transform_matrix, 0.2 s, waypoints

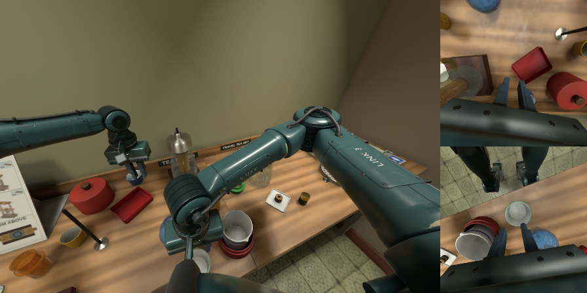R 266 7 917, 1 -1 -100, -8 100 -1, 30. L 518 190 953, -1 -1 -100, 0 100 -1, 19. Base. Camera 115 -16 1331, 79 -16 -59, -19 -98 0
right matrix: -0.996 -0.083 0.006 0.266 -0.083 0.996 -0.005 0.007 -0.006 -0.006 -1.000 0.917; gripper: 0.030
left matrix: -1.000 0.002 -0.013 0.518 0.002 1.000 -0.007 0.190 0.013 -0.007 -1.000 0.953; gripper: 0.019
base: 0.000 0.000 0.000

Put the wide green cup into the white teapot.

right matrix: -0.997 -0.075 0.004 0.260 -0.075 0.997 0.004 0.020 -0.005 0.004 -1.000 0.895
left matrix: -1.000 -0.001 0.000 0.562 -0.001 1.000 0.000 0.219 0.000 0.000 -1.000 0.940
